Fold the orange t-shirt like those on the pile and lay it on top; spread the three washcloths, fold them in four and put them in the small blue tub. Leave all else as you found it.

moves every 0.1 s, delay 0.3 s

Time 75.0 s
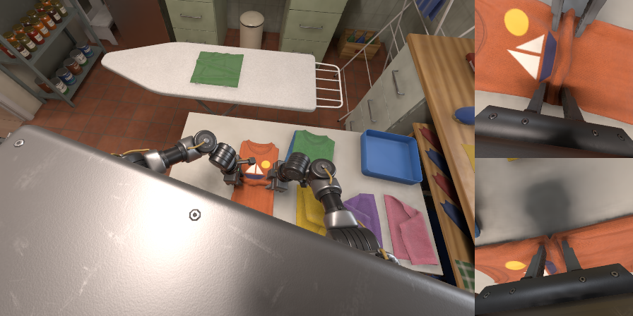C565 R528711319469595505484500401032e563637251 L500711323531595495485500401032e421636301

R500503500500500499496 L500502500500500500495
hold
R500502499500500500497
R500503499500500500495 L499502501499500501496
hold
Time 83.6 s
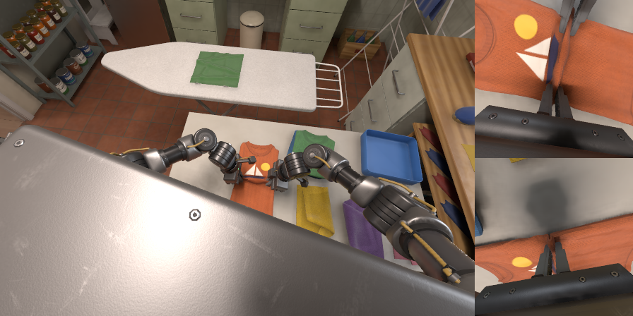C565 R528709318469595506484501401009e586621269 L500709323531595496485500401007e421635301

R501481501501500500500 L501481502502500499500
R501482501502500499500 L501481502
R500481501 L501481501501500500500e500495510
R500481500501500500500e508492505 L500481501501500500500e498491516
R500481501501500500500e509491505 L500481501502500500500e496488520
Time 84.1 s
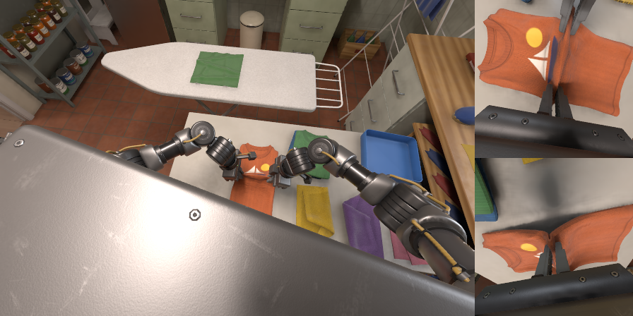C565 R528699319469595508485503401009e591619270 L500699323532595499485504401007e419634302

R500482501502500500500e507492504 L500482501e497487520
R500488501 L500489500e498491513
hold
L500500499500501500500
hold
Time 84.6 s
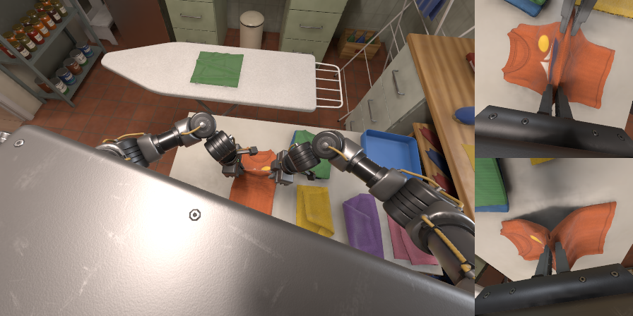C565 R528689319470595511484507401009e595615272 L500689324532595502485507401007e418630310

hold
hold
R500488500501500500500 L500488501502500500500e499494510
R500476501503500499500 L500476501504500500500e499486520
R500470503504500499500 L500470503504500500500e499481526
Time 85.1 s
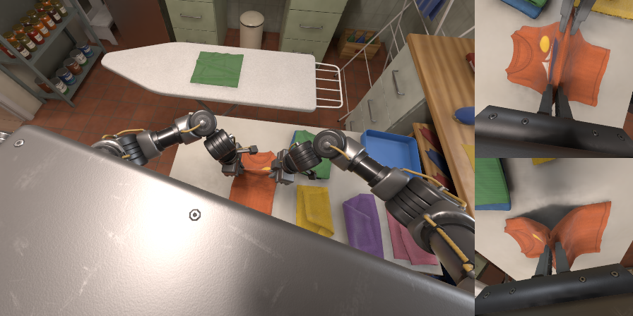C565 R528688320470595512484507401009e595615272 L500688324532595501484507401007e418629312

R500472504504500499500e508486509 L500472503503500499500e501480526
R501473505504500500500e510480512 L501473504503500499500e502479526
R501474505504500500500e511476514 L501474506504500500500e504476527
R501475506503500500500e509476514 L501475507504500500500e505473528
R501477506503500499500e507480512 L501476507503500500500e504472527
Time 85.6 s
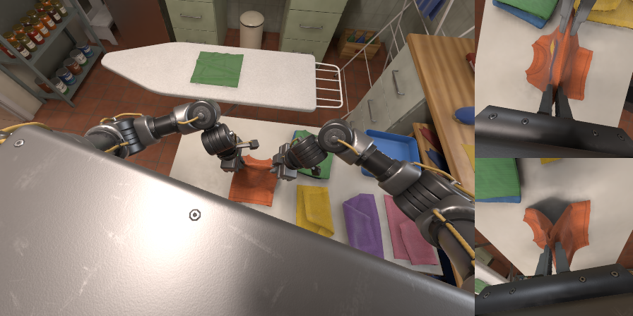C565 R528676321471594517484513402008e598611274 L500676325533594507485512402007e418622321

R502478507504500499500e506480511 L501478507503500500500e504473524
R502479508504500500500e507478511 L502479508504500499500e505474521
R504480510504500500500e507480509 L504480509504501499500e506475520
R507481511504501499500 L507481511504502499500e509474518
R512481514504502499500 L512480514504502500500e513470521
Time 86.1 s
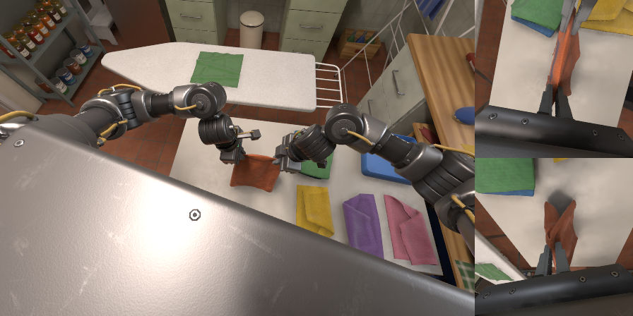C565 R529664324472593523484520403008e602600280 L501664329533593513485519403007e420609334

R516481516504502500500 L517481515504502500500e516467522
R521481519504501500500 L521481518504502499500e518465520
R523482520504501499500 L523483519503502499500e518465517
R524485520504502499500 L524484520503502499500e520466515
R524488520504502499500 L524487520504502499500e521469512
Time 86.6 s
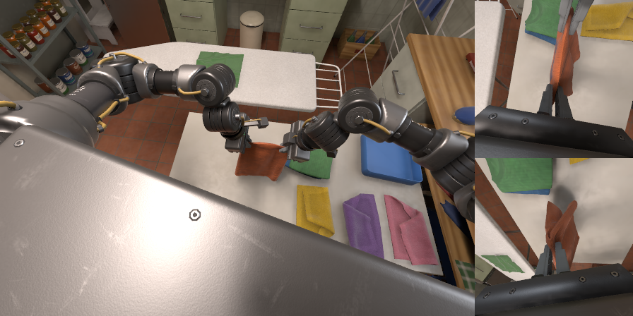C565 R535654331474592530482526405008e607591283 L506654335535592519483526405007e426594344

R525491520504502499500 L524491520504502499500e520474509
R525493519504502499500 L525493520504502499500e519485504
R525497517 L524496519e517494501
R523499517501502500500 L524498518501501499500e515498500
R523500517 L523500518501501500500
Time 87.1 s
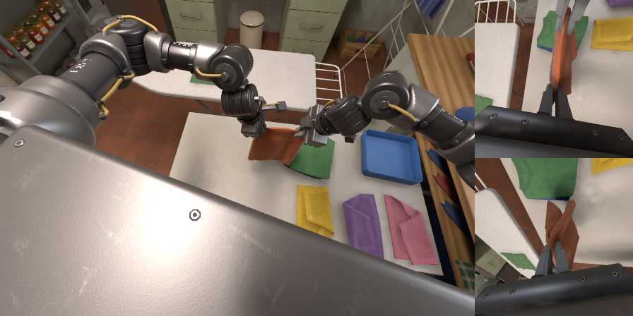C565 R547647341476590537480533408008e613585281 L519648346537590523480532408007e436577352

R523500516500502500500 L523500517501502500500
R524499516 L524499517
R525500516501501500500e503500497 L525500517500501500500
R526500516501502500500e503501497 L525500517500501500500
R527501515 L527500517500502499500
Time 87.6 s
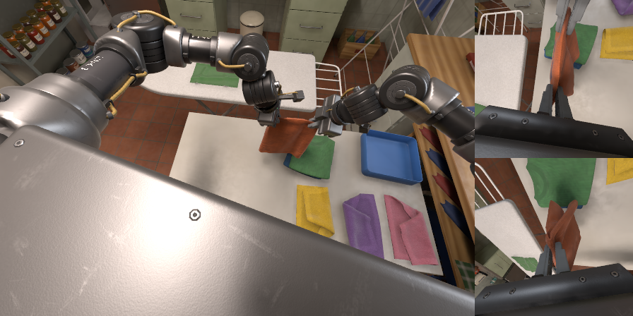C565 R560647350477589539477534409008e617583279 L531647355537590524478534409007e445575352

R527500515500502500500 L527499518
R527500515 L527499518501502500500
R527500515500502500500 L527499518
R528500515 L528500517
R528499515 L529500517500501500500
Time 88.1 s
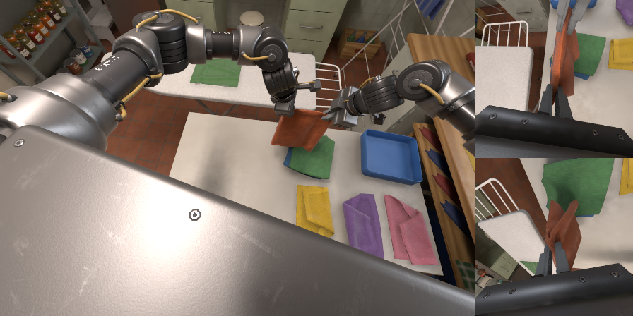C565 R573647358478589540475534409008e619582278 L545647364538590523476533409007e456575350

R529500514500502500500 L529500517500502500500
R529500514 L530500517501502499500
R529501514500502499500 L530500517
R529500513 L529500516501501500500
R527500512501501500500 L527501515500501500500
